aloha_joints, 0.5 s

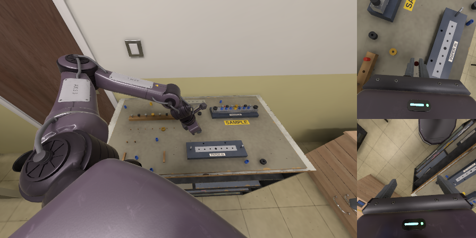R joints -4 130 19 124 -75 39 138, 372 -321 300, 0 0 -100, 0 100 0, 110. L joints 101 65 -118 122 -43 -14 -76, 478 176 96, 39 -30 -87, -60 -80 0, 11. Torso joints 796. Base. Head 36 50. Camera 117 45 623, 52 38 -76, 59 -81 0
[1.754, 1.128, -2.059, 2.130, -0.748, -0.246, -1.335, 0.10, -0.064, 2.265, 0.334, 2.168, -1.307, 0.688, 2.407, 1.00, 0.796, 0.000, 0.000, 0.000, 0.628, 0.868]

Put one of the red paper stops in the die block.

[1.691, 0.975, -2.063, 2.175, -0.714, -0.387, -1.195, 0.00, -0.063, 2.262, 0.333, 2.171, -1.305, 0.684, 2.409, 1.00, 0.797, 0.000, 0.000, 0.000, 0.627, 0.868]
